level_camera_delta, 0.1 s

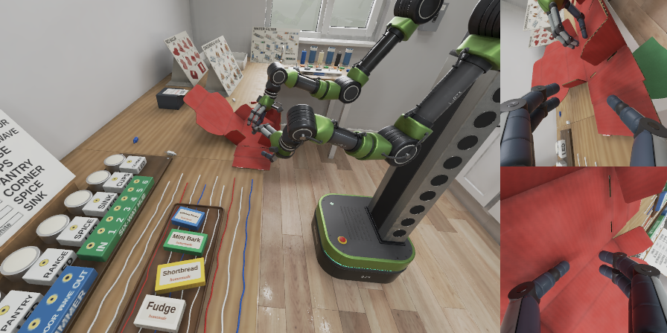R 33 469 899, -47 72 -51, -26 -67 -70, 42, tips 0 -29 145, 12 30 146, -12 30 146. L 56 424 682, -50 41 76, 33 90 -27, 70, tips 0 44 146, 12 -43 147, -12 -43 147. Base. Camera 506, 2 62 79, 100 -4 0

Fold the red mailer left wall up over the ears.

R500510500499500500523t500477502i500500500m500500500 L460496532479540520501t500500500i500500500m500500500 B500500500
